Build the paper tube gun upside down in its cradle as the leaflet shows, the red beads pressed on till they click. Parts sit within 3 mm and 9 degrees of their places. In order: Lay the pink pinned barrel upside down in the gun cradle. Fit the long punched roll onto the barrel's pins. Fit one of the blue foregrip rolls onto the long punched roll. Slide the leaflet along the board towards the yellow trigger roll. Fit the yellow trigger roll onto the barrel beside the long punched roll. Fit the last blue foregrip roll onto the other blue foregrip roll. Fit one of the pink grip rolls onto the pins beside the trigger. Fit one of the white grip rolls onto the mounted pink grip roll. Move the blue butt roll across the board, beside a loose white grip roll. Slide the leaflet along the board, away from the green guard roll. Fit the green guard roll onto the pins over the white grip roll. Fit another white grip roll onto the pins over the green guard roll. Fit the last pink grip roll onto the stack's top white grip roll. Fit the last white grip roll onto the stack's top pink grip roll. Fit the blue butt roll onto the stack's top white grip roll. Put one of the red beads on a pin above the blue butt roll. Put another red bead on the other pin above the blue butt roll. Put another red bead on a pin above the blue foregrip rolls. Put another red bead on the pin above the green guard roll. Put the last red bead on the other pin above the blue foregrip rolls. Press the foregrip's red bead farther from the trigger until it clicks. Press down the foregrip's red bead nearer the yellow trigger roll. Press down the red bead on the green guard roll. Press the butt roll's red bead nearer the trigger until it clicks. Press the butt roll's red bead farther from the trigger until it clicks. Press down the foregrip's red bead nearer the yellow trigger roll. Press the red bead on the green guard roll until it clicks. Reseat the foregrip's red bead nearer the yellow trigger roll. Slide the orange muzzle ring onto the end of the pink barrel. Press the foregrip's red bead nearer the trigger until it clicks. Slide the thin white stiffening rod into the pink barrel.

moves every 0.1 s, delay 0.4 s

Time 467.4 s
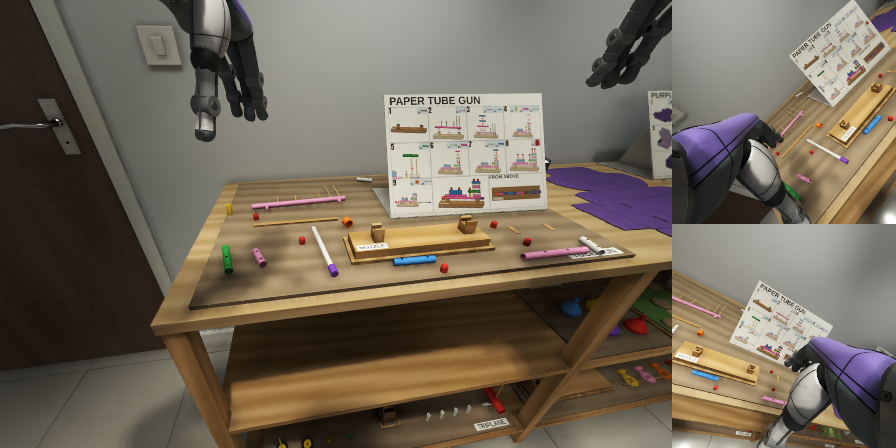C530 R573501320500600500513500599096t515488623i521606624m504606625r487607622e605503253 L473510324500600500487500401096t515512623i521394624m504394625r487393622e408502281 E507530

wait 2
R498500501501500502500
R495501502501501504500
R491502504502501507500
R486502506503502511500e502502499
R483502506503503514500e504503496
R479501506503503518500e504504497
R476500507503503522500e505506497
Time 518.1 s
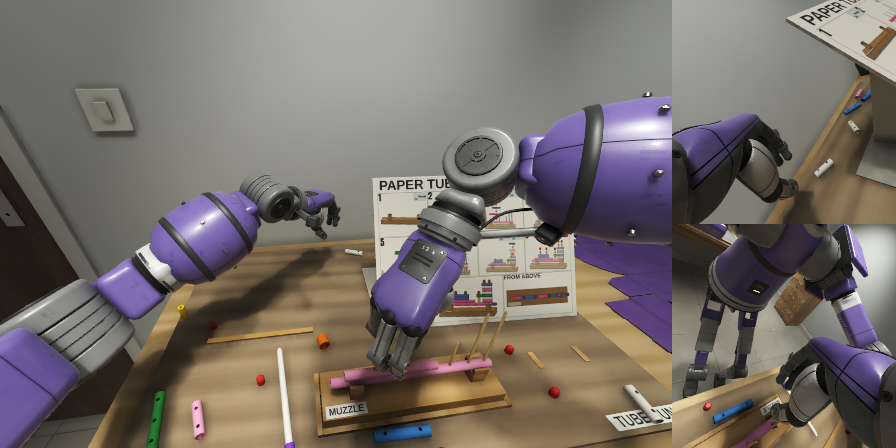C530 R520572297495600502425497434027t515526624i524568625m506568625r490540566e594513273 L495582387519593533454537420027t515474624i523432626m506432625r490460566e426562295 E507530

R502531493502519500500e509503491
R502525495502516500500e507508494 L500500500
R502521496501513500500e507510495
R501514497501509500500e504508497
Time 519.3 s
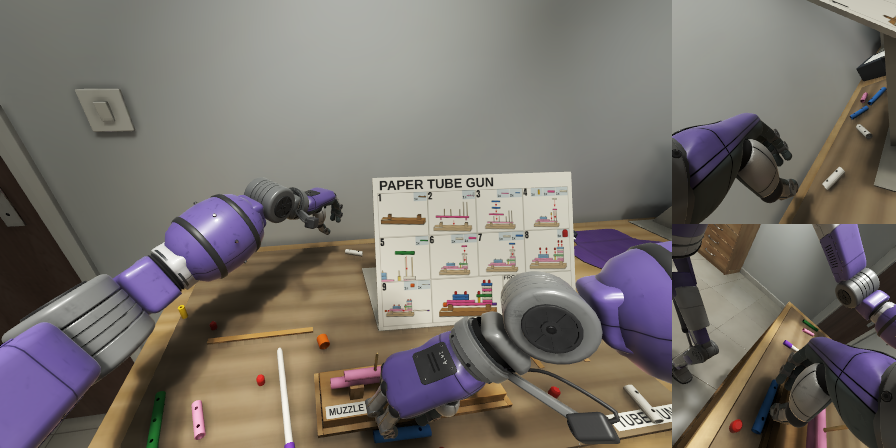C530 R522598292499599510401500490027t515526624i524568625m506568625r490540566e607521261 L496583393523591536452542423027t515474624i523432626m506432625r490460566e431561297 E507530

Rt500472501i494529501m499479470
Rt500469498i493529497m500482460
Rt501478496m501493467
Ri497508497m501498485
Rm501499494
Rt500498500m500500497
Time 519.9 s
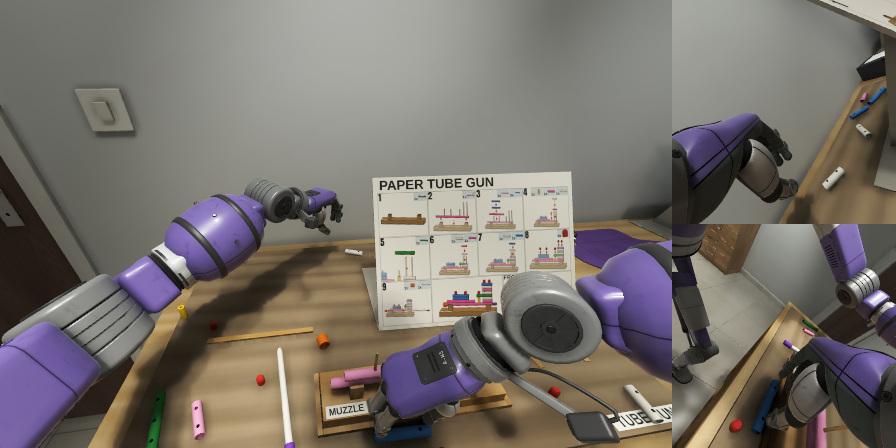C530 R522598292499599510401500489044t514510627i521588628m505551608r490540566e607521261 L496583393523591536452542423027t515474624i523432626m506432625r490460566e431561297 E507530

hold
hold
hold
Rt500503501i500499500
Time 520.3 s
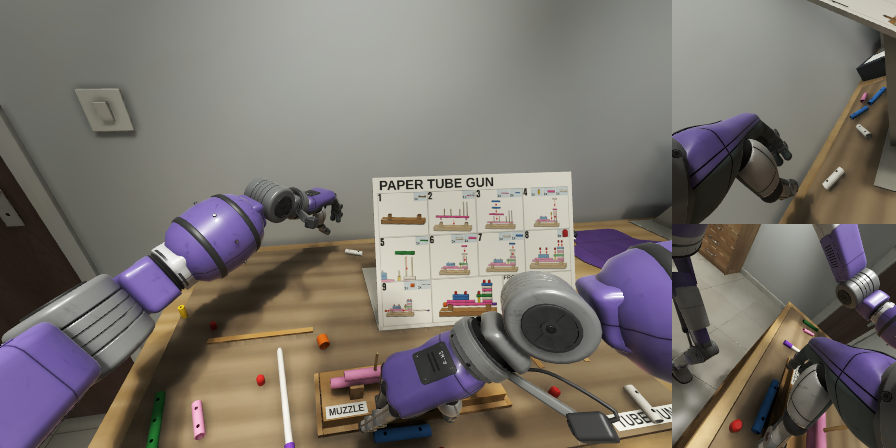C530 R522598292499599510401500489070t515488623i515603625m506543577r490540566e607521261 L496583393523591536452542423027t515474624i523432626m506432625r490460566e431561297 E507530

R500502500t500508502i500497501m500500499
R500504500t500512503i500494502m500500498r500500498
R501506500t500504501i500501500m500500499r500501500
R501506500t500505501i500496501m500500499r500500499
R500506500t500509501i500491501m500500497r500500497
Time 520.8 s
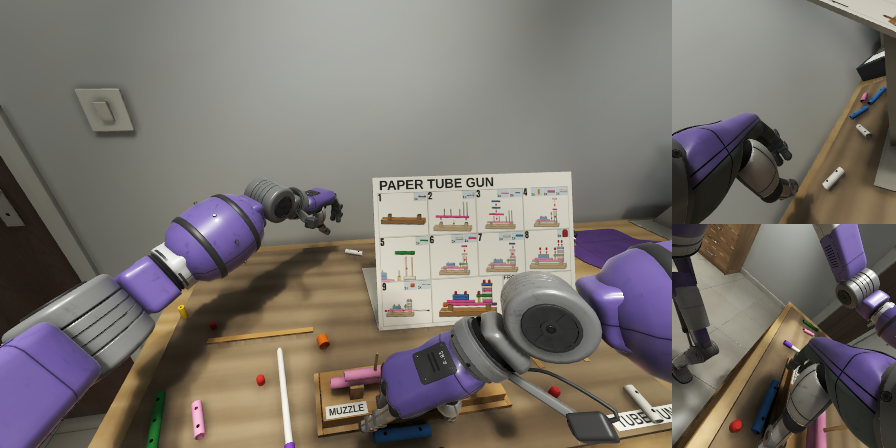C530 R522598292499599510401500489069t515488623i515601625m506544575r490540566e607521261 L496583393523591536452542423027t515474624i523432626m506432625r490460566e431561297 E507530

R500506500t500510502i500490502r500500497
R500506500t500508501i500493501m500500497r500500497
R500506500t500489498i500511498m500500503r500500503
R500506500m500500504
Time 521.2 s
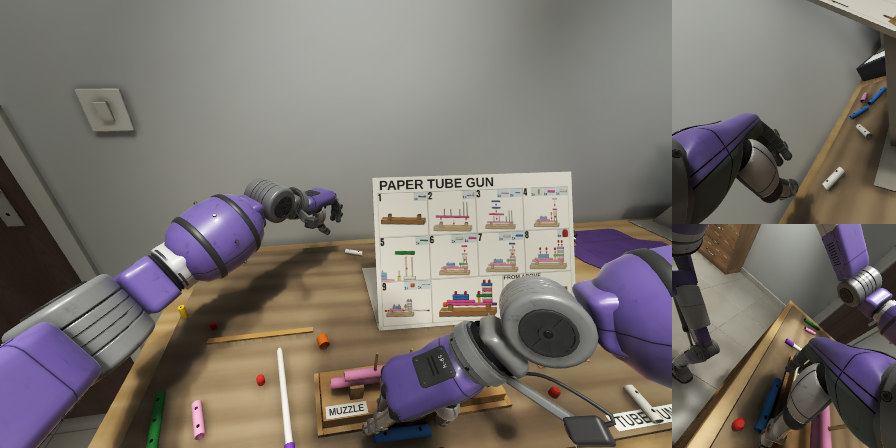C530 R523600292499599510401500489059t515497625i515598626m506544573r490541565e607522262 L496583393523591536452542423027t515474624i523432626m506432625r490460566e431561297 E507530

R500505500
R500505500
R500505501r500500501e502507500
R500506501e502508501
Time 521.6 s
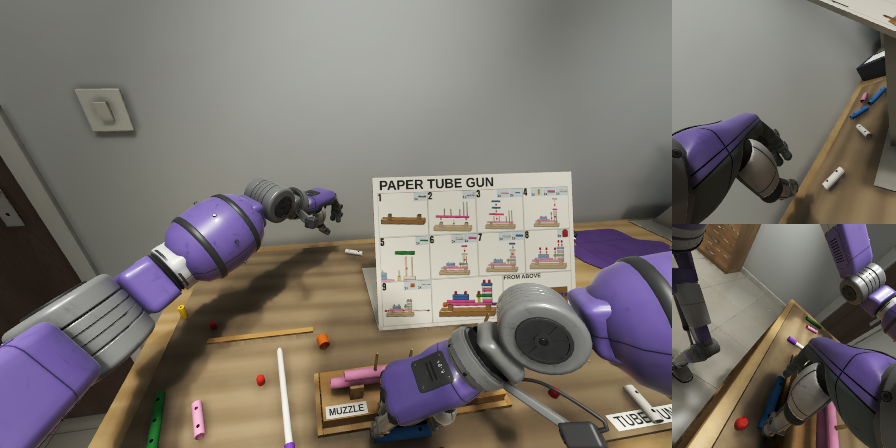C530 R523603292499599510401500489048t515504627i515590628m506544571r490540563e607523263 L496583393523591536452542423027t515474624i523432626m506432625r490460566e431561297 E507530

R500506500e501506500
R500505500
R500505499
R500504500
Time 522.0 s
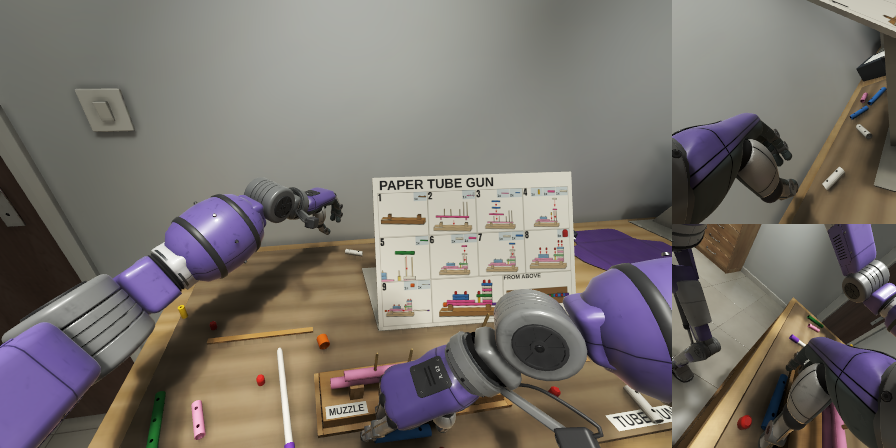C530 R523605292499599510401500489064t515493625i515600625m506544574r490540566e607525263 L496583393523591536452542423027t515474624i523432626m506432625r490460566e431562297 E507530

hold
hold
L500500499499500500500
R500500501t500504500i500496500 L502496496495497499500t500506500i500494500m500494500
